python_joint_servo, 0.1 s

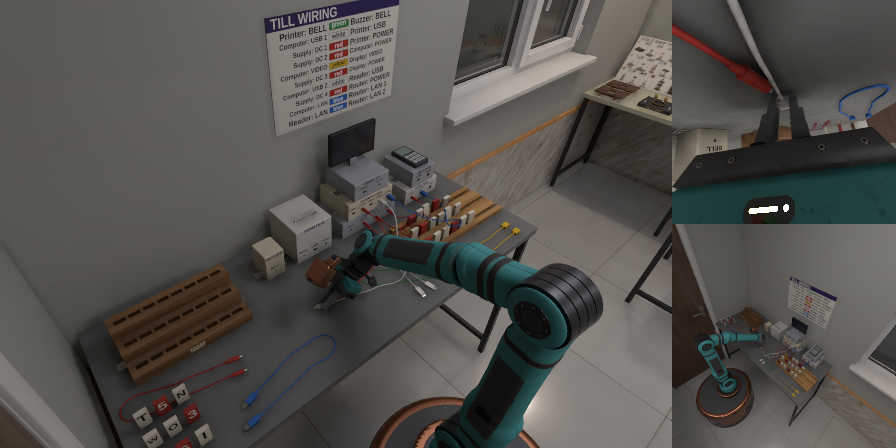R joints -11 -8 129 49 61 -107, 505 239 818, -2 67 -74, -100 -4 0, 16. Camera -261 519 1807, 71 -29 -64, -38 -93 0
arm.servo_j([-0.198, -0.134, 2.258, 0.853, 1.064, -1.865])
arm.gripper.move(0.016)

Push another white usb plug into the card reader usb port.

arm.gripper.move(0.000)
